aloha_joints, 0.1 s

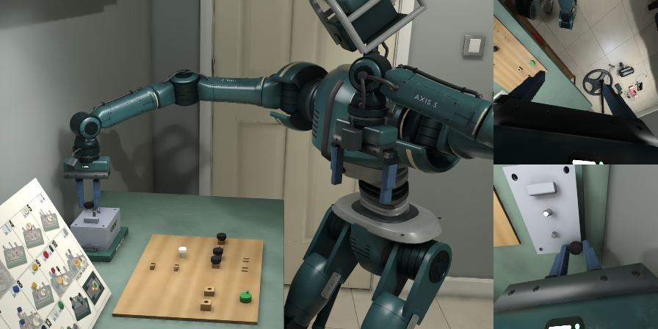R joints 92 53 -109 58 100 -75 126, 545 -468 99, 0 -1 -100, 85 -53 1, 27. L joints 109 67 -79 130 115 -106 68, 308 249 315, 0 0 -100, 0 100 0, 110. Torso joints 367. Base. Camera 1094 943 671, -58 -76 -30, -80 59 3
[1.896, 1.163, -1.374, 2.268, 2.002, -1.855, 1.181, 1.00, 1.598, 0.917, -1.910, 1.006, 1.744, -1.314, 2.199, 0.25, 0.367, 0.000, 0.000, 0.000]

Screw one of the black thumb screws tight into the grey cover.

[1.894, 1.164, -1.376, 2.269, 1.999, -1.854, 1.180, 1.00, 1.572, 0.923, -1.862, 1.010, 1.712, -1.327, 1.663, 0.34, 0.367, 0.000, 0.000, 0.000]
